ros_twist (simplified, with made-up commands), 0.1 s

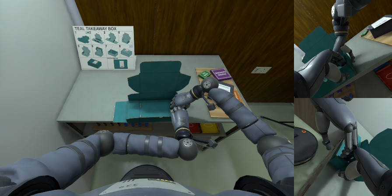R 464 -181 839, 0 0 -100, -8 100 0, 28, tips 15 25 124, 21 68 126, 4 68 125, -13 68 121, -27 70 109. L 405 -169 875, 48 -6 -87, -87 5 -48, 36, tips 15 -22 125, 22 -74 126, 4 -72 125, -12 -72 121, -27 -74 110. Base. Head 0 54. Camera 119 2 1438, 59 0 -81, 0 -100 0

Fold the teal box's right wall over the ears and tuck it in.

right_twist: {linear: {x: 0.000, y: 0.000, z: 0.000}, angular: {x: 0.00, y: 0.00, z: 0.00}}
right_gripper: {position: 0.028}
right_thumb: {thumb_x: 0.000, thumb_y: 0.000, thumb_z: 0.000}
right_index: {index_x: 0.000, index_y: 0.000, index_z: 0.000}
right_middle: {middle_x: 0.000, middle_y: 0.000, middle_z: 0.000}
right_ring: {ring_x: 0.000, ring_y: 0.000, ring_z: 0.000}
right_little: {little_x: 0.000, little_y: 0.000, little_z: 0.000}
left_twist: {linear: {x: 0.000, y: 0.000, z: 0.000}, angular: {x: 0.00, y: 0.00, z: 0.00}}
left_gripper: {position: 0.021}
left_thumb: {thumb_x: 0.000, thumb_y: 0.000, thumb_z: 0.000}
left_index: {index_x: 0.000, index_y: 0.000, index_z: 0.000}
left_middle: {middle_x: 0.000, middle_y: 0.000, middle_z: 0.000}
left_ring: {ring_x: 0.000, ring_y: 0.000, ring_z: 0.000}
left_little: {little_x: 0.000, little_y: 0.000, little_z: 0.000}
cmd_vel: {linear: {x: 0.000, y: 0.000}, angular: {z: 0.00}}
head: {pan: 0.00, tilt: 0.00}
